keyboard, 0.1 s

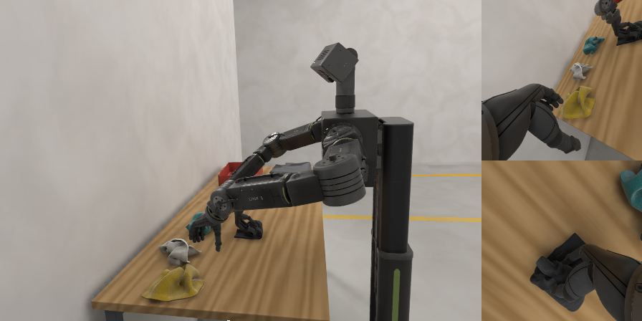R 18 638 1447, 81 57 -16, -56 82 11, 18, tips 13 23 105, 18 53 105, 3 53 105, -11 51 103, -23 52 92. L -118 454 944, -6 100 6, 68 8 -72, 66, tips 12 0 104, 18 -78 105, 4 -79 105, -11 -79 102, -23 -80 90. Base. Camera 676, -1 22 98, 100 6 0

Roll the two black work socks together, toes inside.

R> a2 j2 z4 thumb -1 -2 0 middle 0 1 0 ring 0 2 0 little 0 1 0
